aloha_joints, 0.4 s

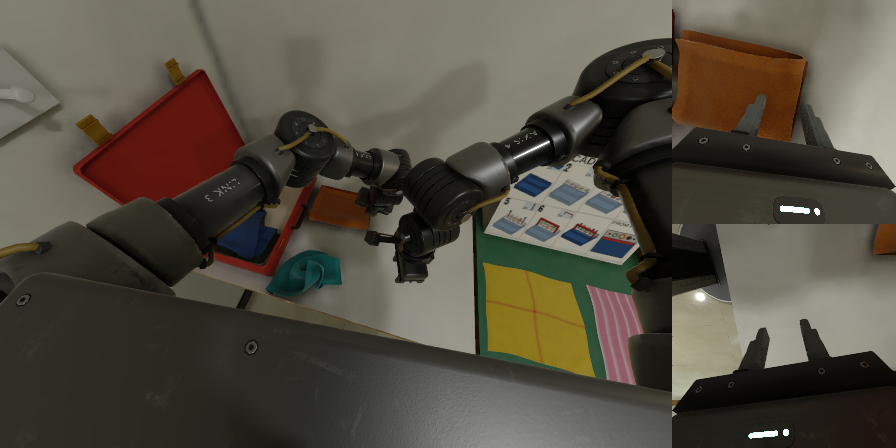R joints 98 8 -115 134 -69 -12 -67, 345 -107 962, 4 0 -100, 99 16 4, 44. L joints 81 -16 -121 57 -65 -17 -21, 599 -16 856, 39 16 -90, -10 -97 -22, 50. Torso joints 816. Base. Head 10 58. Camera 118 12 1498, 52 9 -85, 17 -98 0
[1.410, -0.279, -2.117, 0.994, -1.140, -0.304, -0.363, 0.45, 1.708, 0.145, -2.005, 2.333, -1.196, -0.208, -1.174, 0.40, 0.816, 0.000, 0.000, 0.000, 0.175, 1.013]

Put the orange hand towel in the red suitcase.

[1.363, -0.277, -2.086, 0.942, -1.135, -0.343, -0.416, 0.45, 1.706, 0.145, -2.006, 2.330, -1.196, -0.210, -1.176, 0.40, 0.817, 0.000, 0.000, 0.000, 0.175, 1.013]
